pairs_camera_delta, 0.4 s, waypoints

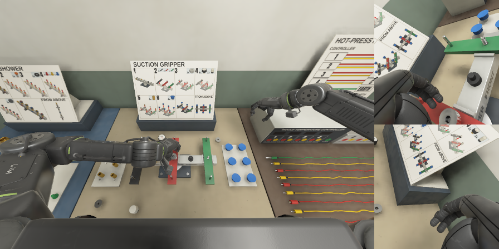R 327 -39 571, 0 62 79, -64 -60 47, 40, tips 13 13 105, 20 65 106, 5 65 105, -9 34 55, -18 33 50. L -61 130 542, -1 61 79, -52 67 -53, 37, tips 13 -15 104, 20 -64 105, 5 -64 105, -8 -34 56, -18 -33 50. Base. Head 0 52. Camera 649, 0 -61 -79

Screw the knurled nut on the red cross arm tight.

R: position x=+0 y=+0 z=+0 thumb thumb_x=+0 thumb_y=+0 thumb_z=+0 index index_x=+0 index_y=+0 index_z=+0 middle middle_x=+0 middle_y=+0 middle_z=+0 ring ring_x=+0 ring_y=+0 ring_z=+0 little little_x=+0 little_y=+0 little_z=+0 | L: position x=+0 y=+12 z=+16 rotation rx=+0.4 ry=+0.4 rz=-0.3 grip=-1 thumb thumb_x=+0 thumb_y=-1 thumb_z=+0 index index_x=+0 index_y=+2 index_z=+0 middle middle_x=+0 middle_y=+3 middle_z=+0 ring ring_x=-1 ring_y=+0 ring_z=+0 little little_x=+0 little_y=+0 little_z=+1 | base forward=+0 left=+0 turn_left=+0.0 | head pan=+0.1 tilt=-0.1
